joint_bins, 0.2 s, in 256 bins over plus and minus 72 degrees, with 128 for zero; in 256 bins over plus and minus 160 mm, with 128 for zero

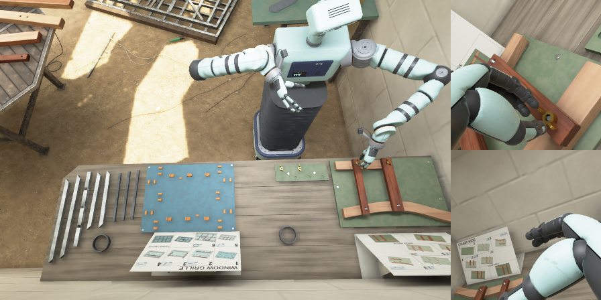R joints 75 90 -16 138 -114 66 -70, 375 -116 1337, 23 91 -35, 97 -25 -1, 81, tips 13 -10 103, 18 89 104, 3 90 105. L joints 89 78 -95 115 74 -52 74, 505 244 957, -4 0 -100, -98 22 4, 14, tips 13 -26 105, 20 -53 105, 5 -53 105. Torso joints 263. Base. Camera 879 -360 2136, -36 -4 -93, 1 100 -5

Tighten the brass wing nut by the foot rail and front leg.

128 128 128 128 128 128 128 255 128 128 128 128 128 128 128 128 128 131 119 127 131 130 90 189 46 128 128 128 128 128 128 128 128 128 128 128 128 128
